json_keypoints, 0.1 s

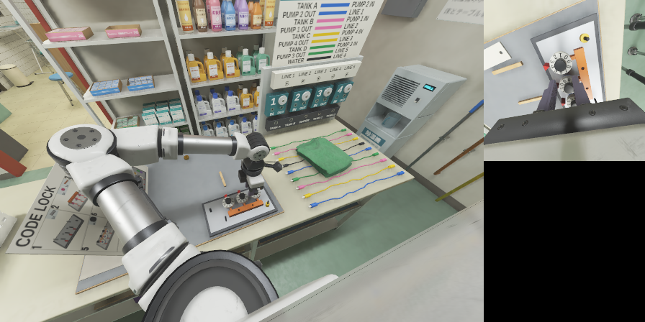R 558 -181 97, 3 4 -100, -100 8 -3, 30. Base. Camera 244 -28 630, 64 -24 -73, -36 -93 0
{"arm": {"points": [554.8, -185.4, 216.4, 582.9, -183.0, 97.2, 533.6, -179.0, 95.9]}, "base": [0.0, 0.0, 0.000]}

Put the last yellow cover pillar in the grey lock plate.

{"arm": {"points": [593.8, -149.5, 216.1, 623.6, -145.0, 97.4, 574.6, -137.9, 95.6]}, "base": [-0.1, 0.1, 0.000]}
